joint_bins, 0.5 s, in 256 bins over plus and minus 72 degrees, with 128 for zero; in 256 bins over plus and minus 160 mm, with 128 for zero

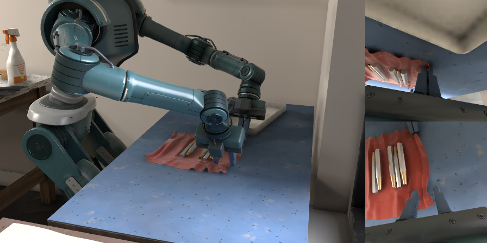R joints 69 71 -87 91 -63 57 -71, 463 -313 30, 12 56 -82, 98 -21 0, 32. L joints 66 3 -78 59 94 -63 -55, 502 -124 16, -11 -58 -81, 98 -19 0, 2. Torso joints 318. Base. Camera 502 -1341 475, -13 94 -32, 99 15 1

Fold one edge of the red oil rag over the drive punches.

125 129 127 130 127 124 127 0 128 128 128 128 128 128 128 1 128 128 128 128
